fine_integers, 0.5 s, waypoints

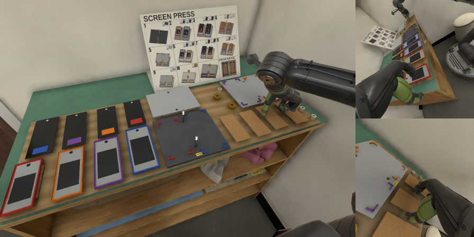R 411 -490 43, 0 -1 -100, 2 -100 1, 61, tips 15 9 124, 23 85 126, 6 85 125, -10 40 67, -21 39 60. L 363 360 98, 3 -3 -100, -23 97 -3, 56, tips 15 -11 125, 23 -82 126, 6 -82 125, -10 -40 66, -21 -39 59. Base. Head -19 46. Camera 97 -26 465, 66 -23 -72, -32 -95 0
41065,-49028,4281,31304,314,1,6063,1482,906,12449,2350,8454,12566,611,8484,12533,-977,3995,6652,-2148,3931,6003,36347,35991,9785,-3582,30950,-498,5580,1491,-1149,12459,2342,-8249,12579,628,-8211,12544,-962,-4018,6569,-2096,-3945,5930,0,0,0,-3297,8015

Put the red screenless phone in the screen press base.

41085,-49037,4268,31303,314,-6,6059,1511,902,12447,2363,8418,12565,608,8501,12535,-978,3995,6659,-2131,3933,6013,36305,36020,8696,-3932,31036,-1500,5626,1479,-1118,12446,2339,-8268,12580,625,-8284,12572,-963,-4017,6576,-2075,-3948,5939,8,-17,3,-3291,8013
